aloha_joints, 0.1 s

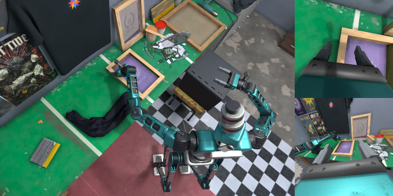R joints 54 50 -35 126 -98 36 3, 448 -55 364, 47 88 -3, 88 -47 0, 84. L joints 60 47 -39 53 -150 68 44, 628 580 88, 44 46 -77, 72 -69 0, 72. Torso joints 128. Camera -128 555 1319, 39 -15 -91, -5 -99 14
[1.040, 0.812, -0.682, 0.917, -2.620, 1.183, 0.767, 0.77, 0.945, 0.868, -0.606, 2.204, -1.709, 0.625, 0.053, 0.89, 0.128]

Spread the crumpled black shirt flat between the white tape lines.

[1.051, 0.773, -0.762, 0.775, -2.593, 1.053, 0.773, 0.77, 0.944, 0.869, -0.605, 2.205, -1.708, 0.624, 0.053, 0.89, 0.128]
